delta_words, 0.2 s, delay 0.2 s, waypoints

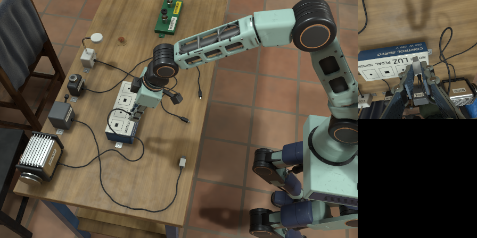R -142 955 612, -37 93 4, -7 1 -100, 17. Base. Camera 1107, 0 85 53, 100 1 0

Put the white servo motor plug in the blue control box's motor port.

R left 35 down 9 away 2 tipaway 2 cw 4 tipleft 18 close 16 B500500500
